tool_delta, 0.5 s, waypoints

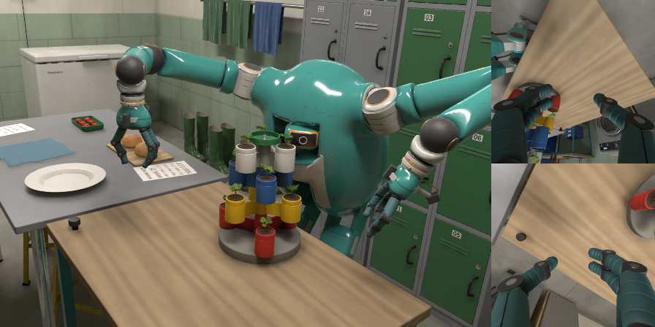R -274 437 1168, 1 100 -1, 97 -1 -24, 46, tips 0 -32 145, 12 31 146, -12 31 146. L 295 474 927, -42 90 11, -25 0 -97, 61, tips 0 40 146, 12 -39 147, -12 -39 147. Base. Camera 675, 1 35 94, 100 -3 0

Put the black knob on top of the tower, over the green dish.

R499343613500500555501t500500500i500501500m500501500 L500500500500500500501t500501500i500500500m500499500 B500500500
